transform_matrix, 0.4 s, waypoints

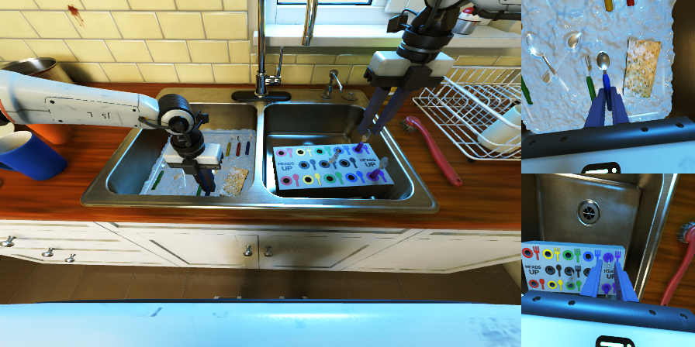R 514 -283 205, 0 0 -100, -3 -100 0, 26. L 447 162 35, 2 -1 -100, -5 -100 1, 12. Base. Head 0 52. Camera 146 0 489, 61 0 -79, 0 -100 0
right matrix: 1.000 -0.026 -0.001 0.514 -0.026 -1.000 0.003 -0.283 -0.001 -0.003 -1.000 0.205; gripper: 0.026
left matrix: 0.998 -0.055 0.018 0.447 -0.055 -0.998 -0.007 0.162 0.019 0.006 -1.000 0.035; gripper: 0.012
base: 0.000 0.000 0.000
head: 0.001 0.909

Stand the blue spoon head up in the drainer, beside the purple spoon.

right matrix: 0.996 0.085 0.002 0.507 0.083 -0.976 0.200 -0.221 0.019 -0.199 -0.980 0.258
left matrix: 0.875 -0.439 0.204 0.471 -0.419 -0.898 -0.137 0.158 0.243 0.034 -0.969 0.121; gripper: 0.000
